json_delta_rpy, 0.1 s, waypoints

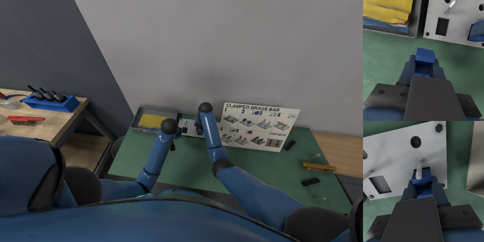R 562 -54 891, 0 0 -100, 0 -100 0, 35. L 458 105 964, 34 0 -94, -1 -100 0, 35. Base. Head 9 54. Camera 103 11 1621, 57 9 -81, 15 -99 0

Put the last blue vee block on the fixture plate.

{"right": {"position": {"x": 0.3, "y": 0.1, "z": -5.0}, "rotation": {"roll": 0.0, "pitch": -0.6, "yaw": 0.0}, "grip": 0.26}, "left": {"position": {"x": -0.1, "y": 0.1, "z": 2.1}, "rotation": {"roll": -0.4, "pitch": -0.3, "yaw": 0.1}, "grip": 0.00}, "base": {"forward": 0.0, "left": 0.6, "turn_left": 0.0}, "head": {"pan": 0.2, "tilt": 0.0}}
